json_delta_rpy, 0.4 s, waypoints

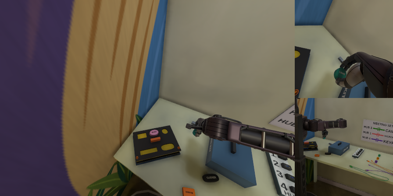R 463 -146 934, 0 0 -100, 99 -14 0, 27, tips 13 19 104, 20 58 105, 5 59 105, -9 36 47, -18 35 42. Base. Camera 132 21 1392, 73 21 -65, 28 -96 0

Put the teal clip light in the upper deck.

{"arm": {"position": {"x": 15.8, "y": 128.5, "z": -17.2}, "rotation": {"roll": 0.1, "pitch": -0.3, "yaw": 4.9}, "grip": 0.15, "thumb": {"thumb_x": 0.9, "thumb_y": 13.5, "thumb_z": -3.2}, "index": {"index_x": -0.8, "index_y": -6.0, "index_z": -1.3}, "middle": {"middle_x": -0.2, "middle_y": -6.8, "middle_z": -2.0}, "ring": {"ring_x": -0.2, "ring_y": 0.2, "ring_z": -0.3}, "little": {"little_x": 0.6, "little_y": -0.8, "little_z": 0.6}}}
